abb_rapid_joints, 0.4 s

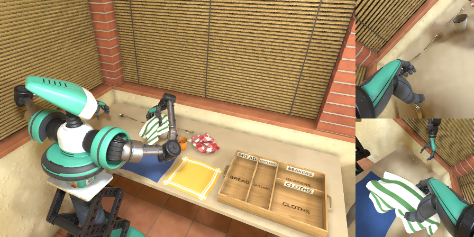R joints 61 38 -34 91 92 -97 -47, 495 -149 1051, 0 1 -100, 1 100 1, 64, tips 17 5 124, 21 85 125, 4 84 125, -13 84 121, -28 82 109. L joints -31 112 27 118 74 -41 44, 494 284 996, 1 -1 -100, -99 16 -1, 69, tips 15 -5 124, 21 -89 125, 4 -89 125, -13 -90 122, -28 -92 108. Torso joints 283. Base. Camera -618 -862 1915, 76 37 -54, 43 -90 -1
T_ROB_R: MoveAbsJ [61.2,37.9,-33.9,91.3,91.6,-97.0,-47.3], vmax, fine, tool0;
T_ROB_R: g_MoveTo 63.9;
T_ROB_R: Set_thumb [16.5,5.2,124.3];
T_ROB_R: Set_index [20.7,84.7,125.5];
T_ROB_R: Set_middle [3.6,83.7,125.3];
T_ROB_R: Set_ring [-12.9,83.9,121.2];
T_ROB_R: Set_little [-27.8,81.5,109.1];
T_ROB_L: MoveAbsJ [-31.1,111.6,26.9,118.4,74.5,-41.3,44.0], vmax, fine, tool0;
T_ROB_L: g_MoveTo 69.2;
T_ROB_L: Set_thumb [14.9,-4.7,124.4];
T_ROB_L: Set_index [21.5,-88.6,125.3];
T_ROB_L: Set_middle [3.9,-89.2,125.2];
T_ROB_L: Set_ring [-13.0,-90.0,121.6];
T_ROB_L: Set_little [-27.7,-91.8,108.3];
Set_torso [282.7];
Set_base [0.0,0.0,0.0];

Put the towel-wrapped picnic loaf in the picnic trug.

T_ROB_R: MoveAbsJ [61.2,38.0,-33.8,91.5,91.6,-97.0,-47.2], vmax, fine, tool0;
T_ROB_R: g_MoveTo 49.5;
T_ROB_R: Set_thumb [16.5,27.0,122.2];
T_ROB_R: Set_index [20.3,74.1,124.3];
T_ROB_R: Set_middle [3.9,77.6,124.4];
T_ROB_R: Set_ring [-12.6,81.1,121.0];
T_ROB_R: Set_little [-27.7,80.6,109.2];
T_ROB_L: MoveAbsJ [-31.0,111.5,26.9,118.5,74.4,-41.4,44.0], vmax, fine, tool0;
T_ROB_L: g_MoveTo 69.5;
T_ROB_L: Set_thumb [14.9,-5.1,124.4];
T_ROB_L: Set_index [21.4,-88.8,125.3];
T_ROB_L: Set_middle [3.9,-89.8,125.2];
T_ROB_L: Set_ring [-12.9,-90.3,121.6];
T_ROB_L: Set_little [-27.6,-91.7,108.0];
Set_base [-0.6,-11.4,0.1];
